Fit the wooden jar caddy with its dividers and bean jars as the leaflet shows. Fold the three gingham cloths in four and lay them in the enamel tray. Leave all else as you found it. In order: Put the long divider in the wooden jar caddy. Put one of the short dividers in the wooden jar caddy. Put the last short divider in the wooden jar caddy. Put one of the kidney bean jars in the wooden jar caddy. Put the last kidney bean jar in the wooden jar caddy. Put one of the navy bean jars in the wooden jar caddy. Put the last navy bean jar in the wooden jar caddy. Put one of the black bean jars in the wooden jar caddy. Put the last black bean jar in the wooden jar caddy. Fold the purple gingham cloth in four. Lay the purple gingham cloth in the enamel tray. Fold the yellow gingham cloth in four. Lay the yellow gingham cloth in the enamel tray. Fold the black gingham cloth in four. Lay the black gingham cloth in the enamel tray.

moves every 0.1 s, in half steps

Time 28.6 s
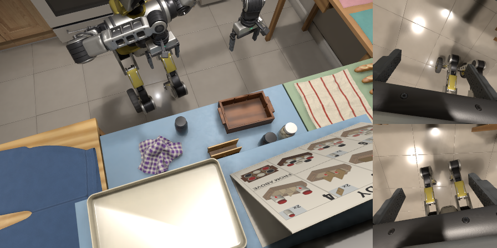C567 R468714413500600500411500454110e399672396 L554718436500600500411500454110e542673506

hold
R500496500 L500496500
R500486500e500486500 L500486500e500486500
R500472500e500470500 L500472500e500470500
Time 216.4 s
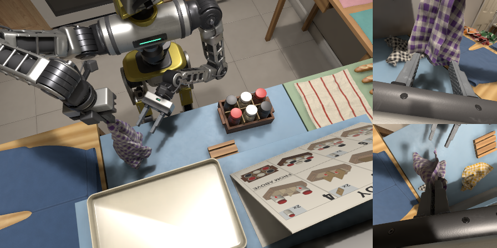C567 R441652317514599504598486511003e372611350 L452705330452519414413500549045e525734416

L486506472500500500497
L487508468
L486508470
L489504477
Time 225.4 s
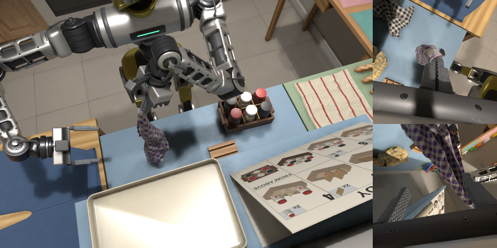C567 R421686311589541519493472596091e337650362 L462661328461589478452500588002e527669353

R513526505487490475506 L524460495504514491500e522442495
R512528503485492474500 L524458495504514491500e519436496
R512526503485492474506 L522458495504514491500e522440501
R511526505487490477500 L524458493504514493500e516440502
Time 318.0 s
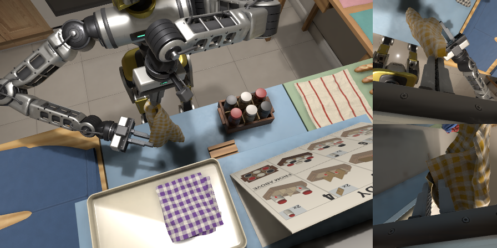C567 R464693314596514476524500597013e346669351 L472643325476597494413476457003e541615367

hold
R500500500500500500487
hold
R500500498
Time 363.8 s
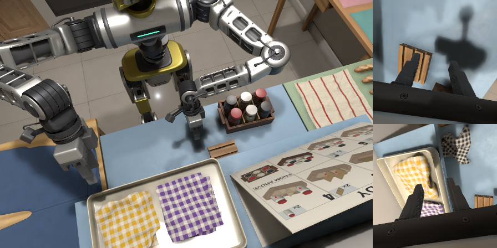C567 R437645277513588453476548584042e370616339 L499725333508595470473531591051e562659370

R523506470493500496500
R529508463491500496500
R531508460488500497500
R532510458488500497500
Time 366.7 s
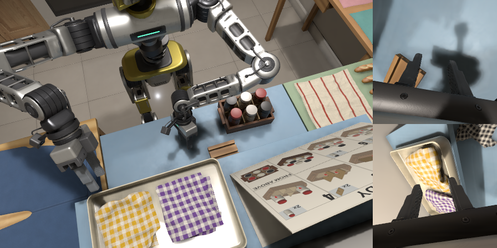C567 R438647275531574440492565576046e360623342 L489729324503593464444532577045e555667365

R474524545515492481500 L482510482494484509500
R479530540517488477500 L482510480494484509497
R481536539518488475500 L482510480494484509500
R481538539516488473500 L480508479494484509500
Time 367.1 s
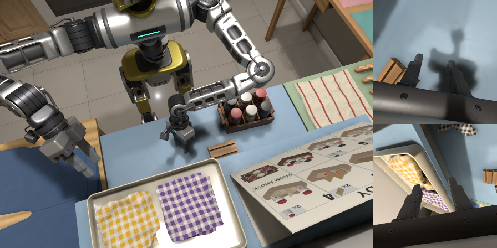C567 R433653285547574452496556582046e349633349 L485732319501592460433530567042e552671364

R481540539516488473500 L482508478496484509500
R481538539518488475500 L483510476496484509500
R481538539518488475500 L481510475494484509500
R481538539518488475500 L479512473496484509500
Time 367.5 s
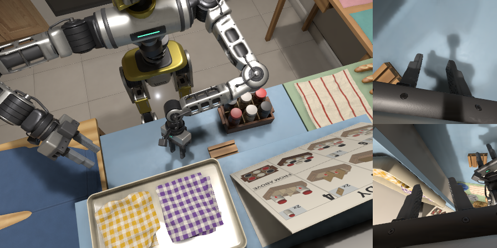C567 R429662293566567466499546589046e340644358 L481734314500590457423528557042e548674363

R482540535516488475500 L478512469497486512500e479508491
R484540533516488475500 L479512467495486511500
R487542530518488475500 L481514465495488511500
R490544526519486478500 L481514465497488512500
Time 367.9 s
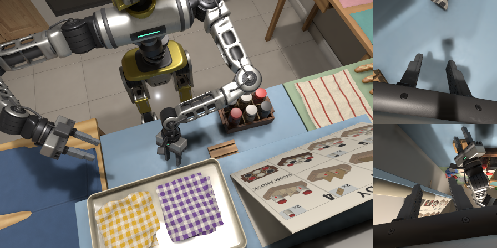C567 R425671301580557481499534594046e335651366 L476737307497589454415522548042e542677361

R493544521519484478500 L483512466497488512500
R496546518519484478500 L481512465497488512500
R497546516519484478500 L481512465497488512500
R497546516519484478500 L479514467495488511500
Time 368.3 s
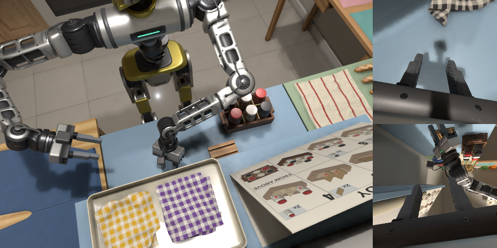C567 R424681305590543498492521597046e335653366 L472739299494588453409515539042e537680360

R497546516517484479500 L481514465495488511500
R497546516517484479500 L483512464497488512500
R495544515519484478500 L481512465497488512500
R495544513519486478500e519506459 L481512467497488512500
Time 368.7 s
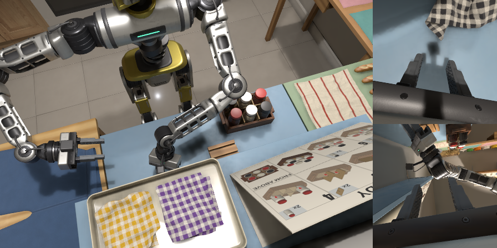C567 R423691309595526515482509598046e338654361 L467743291491586450405507530042e531684359

R495542511517486479500e521502460 L483510467497488512500
R495536511514488483500 L486510472496490509500
R496528507509490486500 L490508479497492505500
R499518506506494491500 L493504484499494504500
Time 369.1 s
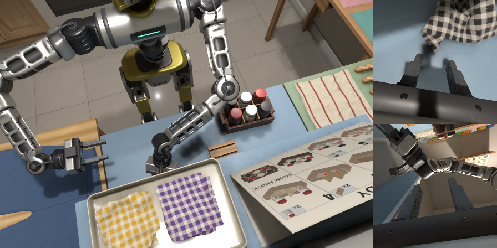C567 R422699311596510525474502597046e343656352 L464745285489584447402501522042e525686359

R499508504505496497500 L495502493
L498500500500500502500
R500500500500500500500 L500500500
hold
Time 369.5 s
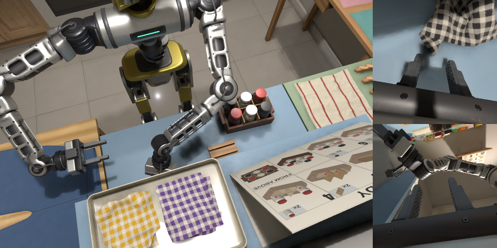C567 R422700311596508527473500596046e344656351 L463745284488584447402500521042e524686359

R500500500
L500504498
L501508496
L501514494
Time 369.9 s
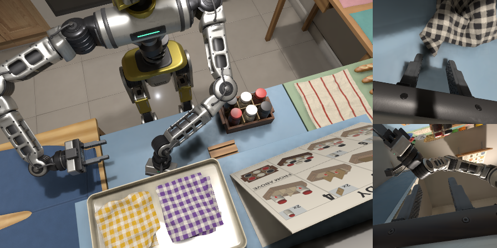C567 R422701311596508527473500596046e344656351 L464746283488584447402500521042e524686359

L504518493498500500503
L502520490
L501520488
L499520485
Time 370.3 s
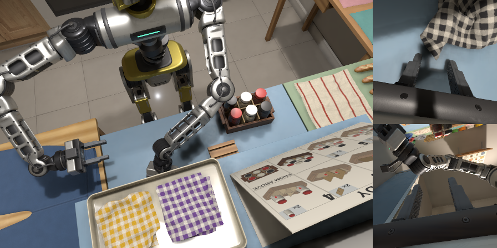C567 R422700311596508527473500596046e344656351 L464750281488584447402500521045e521688359

L499520485
L498520489
L498518489
L498512491
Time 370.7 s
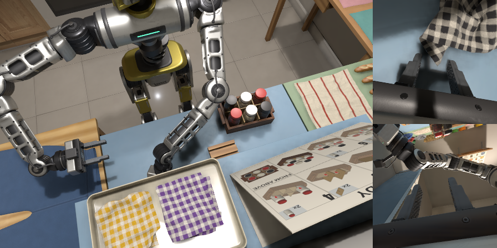C567 R422700311596508527473500596046e344656351 L464755278488584447402500521045e517689359

L497508493
hold
hold
hold
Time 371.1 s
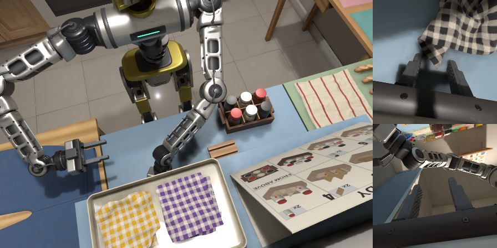C567 R422700311596508527473500596046e344656351 L463756278488584446402500521045e515689359

hold
L502500500500498498485
hold
L500500500500500500500
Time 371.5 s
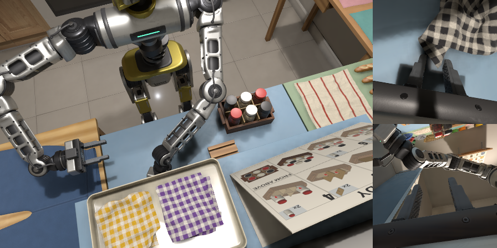C567 R422700311596508527473500596046e344656351 L464756278489584447402501520030e515689359

hold
L498500500500500500487
hold
L496500501500500500492
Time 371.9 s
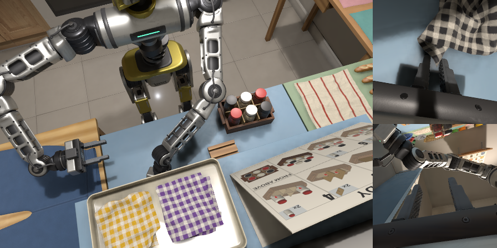C567 R422701311596508527473500596046e344656351 L463756277489584446402501520007e515689359

L496500501
L496500501500500500495
hold
hold
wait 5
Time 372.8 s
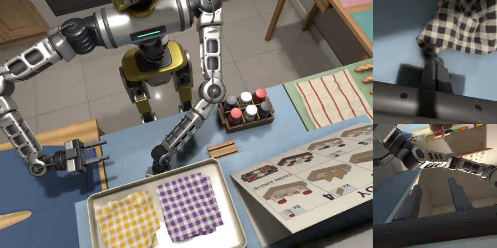C567 R422700311596508527473500596046e344656351 L462756278489584446402501520002e514689359

L501492504
L502480509e521490497
L505468515e535486498
L507462524502504500500e544486497
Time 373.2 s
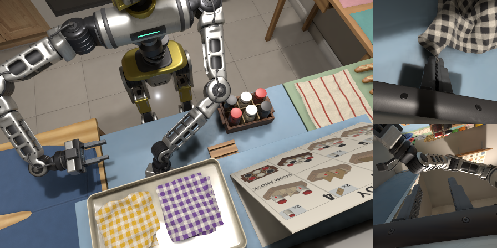C567 R422701311596508527473500596046e344657351 L463750280489584446402500521002e519687359

L509458533502512498500e551484499
L508454539503518495500e553478501
L509456543503520495500
L509458543503520495500
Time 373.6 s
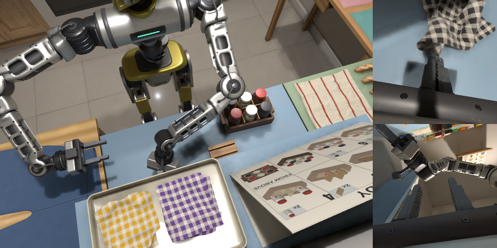C567 R422700311596508527473500596046e344657351 L465741289485585450406503534002e530683359

L511458543503518495500
L511456543503518495500
L509456543504518493500
L509456543504518493500
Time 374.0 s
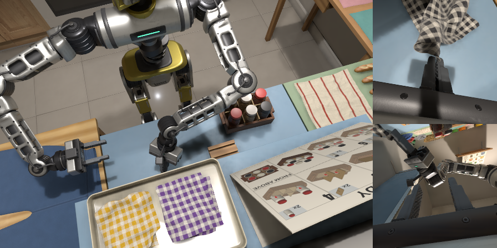C567 R422700311596508527473500596046e344657351 L468731299482587454412507546002e539678360

L510454539503518495500
L508452537505518495500e528466502
L507448534505520495500e524462501
L505446532505522497500e524464503
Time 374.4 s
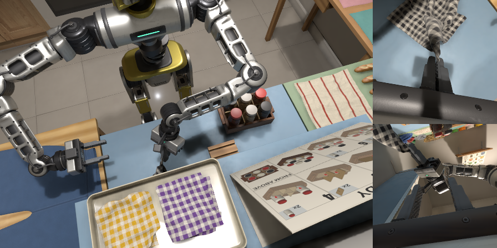C567 R422700311596508527473500596046e344656351 L470719307479589460420508559002e545671361

L506446528505522497500
L507446526505522495500
L505444526505522497500
L505442526505522497500
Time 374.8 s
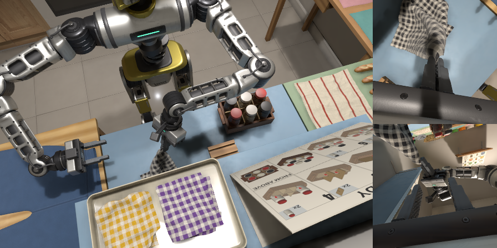C567 R422701311596508527473500596046e344656351 L471707313475591467431508572002e550664361

L505444526505522497500
L505444524505522497500
L505442524505522495500
L507442526505522495500
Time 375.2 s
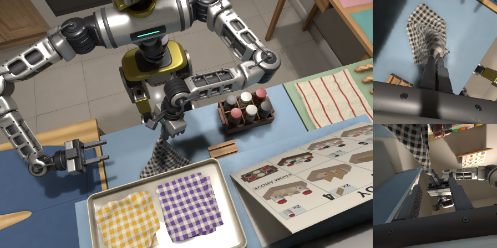C567 R422701311596508527473500596046e344656351 L472694319473593474445507583002e552657362

L505444524505522497500
L504442519505520497500
L503440515505514497500
L502440511502510498500e494460499
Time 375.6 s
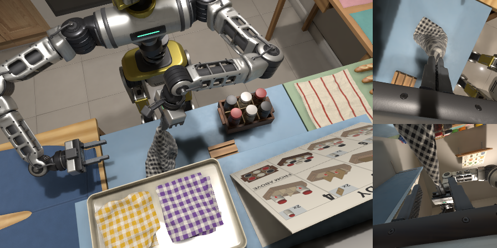C567 R422701311596508527473500596046e344656351 L473681323472594481457505590002e552651362

L501440506502508500500
L501438506504508501500
L499438504504508499500
L497438503502508498500
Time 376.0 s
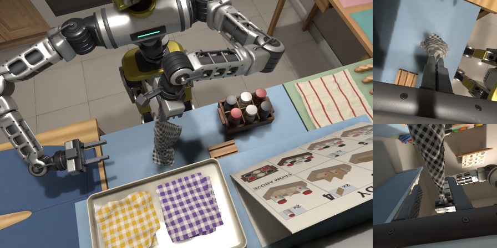C567 R422700311596508527473500596046e344657351 L473667324471595485462503593002e550643361

L499438504502508500500
L499438504502508500500
L500438502502508500500
L500440502502508498500
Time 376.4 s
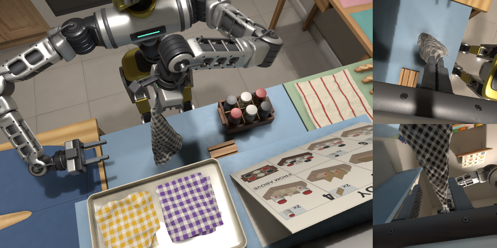C567 R422700311596508527473500596046e344657351 L473653325470595488468502595002e546636361

L499444504502506498500
L499450504502506500500
L500462502502506500500e490470506
L500474500e496470509
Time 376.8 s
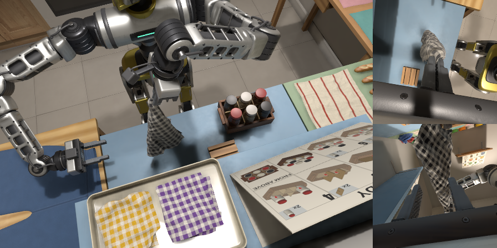C567 R422700311596508527473500596046e344657351 L473643326470595491472500596002e543629361

L500486500
hold
hold
hold
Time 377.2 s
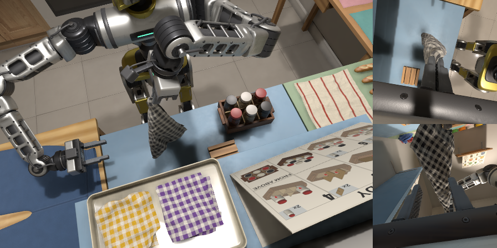C567 R422701311596508527473500596046e344657351 L473642326470595491473500596002e542627362

hold
hold
hold
hold
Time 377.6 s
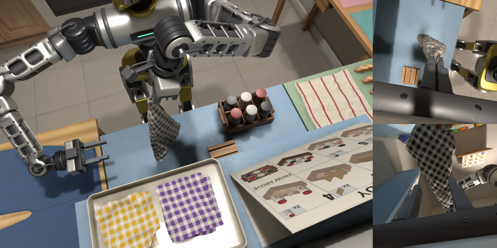C567 R422701311596508527473500596046e344656351 L473642326470595491472500596002e542627362

hold
hold
hold
hold
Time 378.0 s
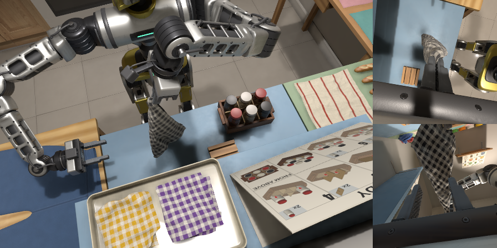C567 R422700311596508527473500596046e344656351 L473642326470595491472500596002e542627362

hold
hold
hold
hold
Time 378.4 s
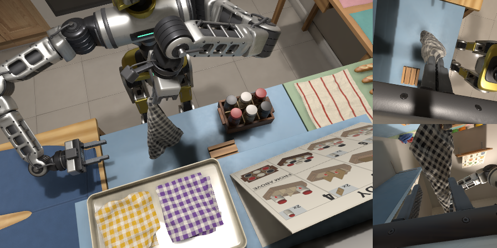C567 R422700311596508527473500596046e344656351 L473642326470595491472500596002e542627362

hold
hold
hold
hold
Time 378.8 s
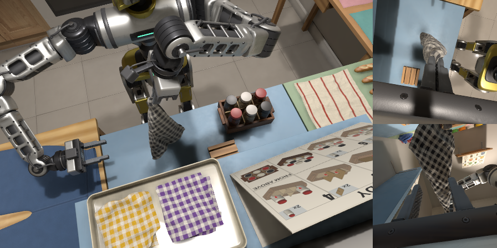C567 R422700311596508527473500596046e344656351 L473642326470595491472500596002e542627362

hold
hold
hold
hold
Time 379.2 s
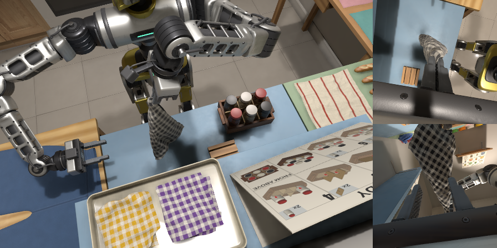C567 R422700311596508527473500596046e344656351 L473642326470595491472500596002e542627362

hold
hold
hold
hold
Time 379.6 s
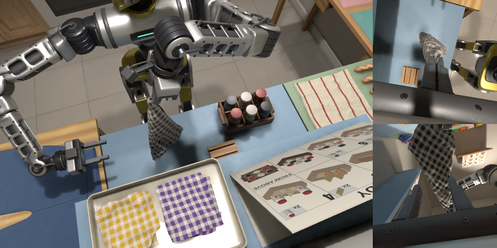C567 R422700311596508527473500596046e344656351 L473642326470595491472500596002e542627362

hold
hold
hold
hold
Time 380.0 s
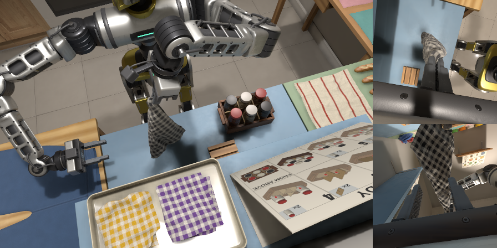C567 R422700311596508527473500596046e344656351 L473642326470595491472500596002e542627362

hold
hold
hold
hold
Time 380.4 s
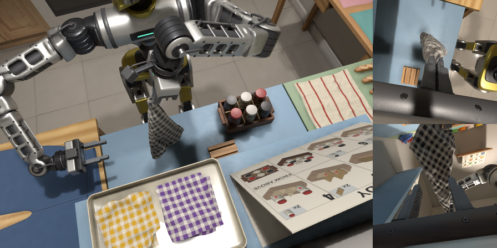C567 R422700311596508527473500596046e344656351 L473642326470595491472500596002e542627362

hold
hold
hold
hold
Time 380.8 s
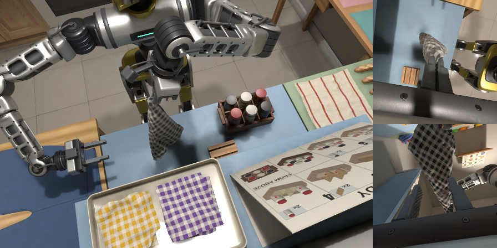C567 R422701311596508527473500596046e344656351 L473642326470595491472500596002e542627362

hold
hold
hold
hold
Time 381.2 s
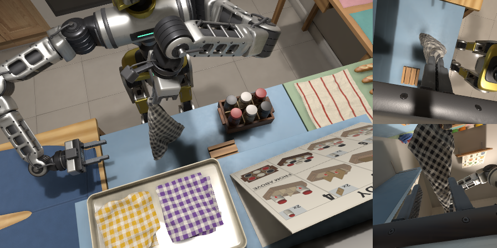C567 R422700311596508527473500596046e344656351 L473642326470595491472500596002e542627362

hold
hold
hold
hold
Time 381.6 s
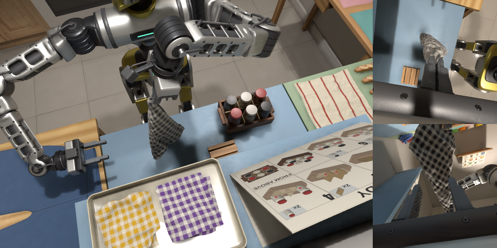C567 R422701311596508527473500596046e344656351 L473642326470595491472500596002e542627362

hold
hold
hold
hold
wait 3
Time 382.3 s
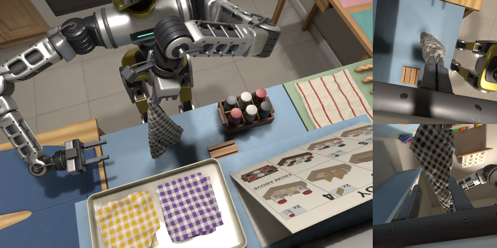C567 R422700311596508527473500596046e344656351 L473642326470595491472500596002e542627362

hold
hold
hold
hold
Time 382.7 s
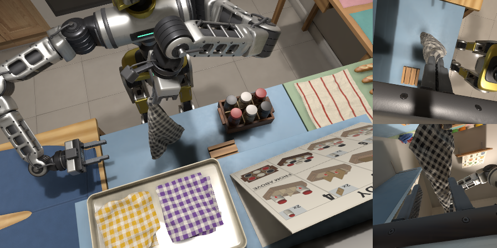C567 R422700311596508527473500596046e344656351 L473642326470595491472500596002e542627362

hold
hold
hold
hold
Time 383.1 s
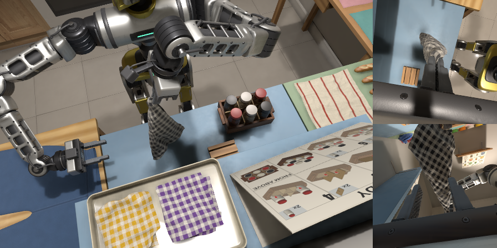C567 R422700311596508527473500596046e344656351 L473642326470595491472500596002e542627362

hold
hold
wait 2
L500500500500506500500
L500500502498510500500
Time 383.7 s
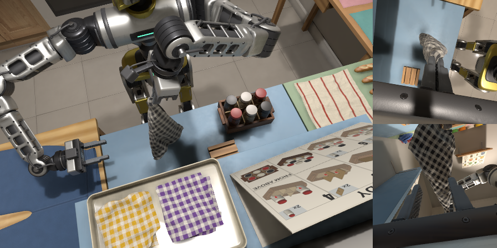C567 R422700311596508527473500596046e344656351 L473642326470595492474500597002e542627362

L498500502496516499500
L499500504493522496500
L499500504493526496500
L499500504493528496500e500494502
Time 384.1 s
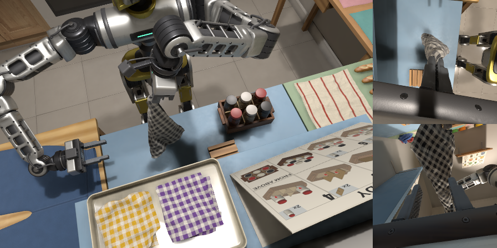C567 R422700311596508527473500596046e344656351 L473642326471595492490505599002e542628361

L499500504493530496500e504484509
L499500504492530498500
L499500504492528498500
L499500504491528496500
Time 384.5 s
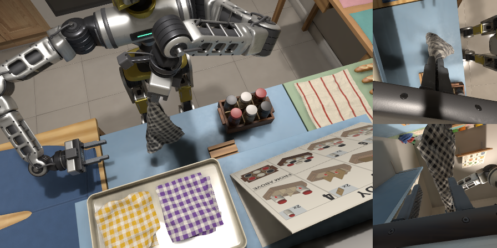C567 R422701311596508527473500596046e344657351 L472642327471595493512511599002e542626362

L497500503491530496500
L497500505493530496500
L499500504493530496500e501490504
L499500504493530496500e506480511
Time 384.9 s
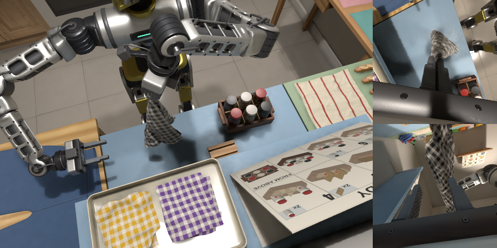C567 R422700311596508527473500596046e344656351 L472642328472596493535516592002e542626362

L499498504493528496500
L499500504492528498500
L500500502490528498500
L500500502491528496500
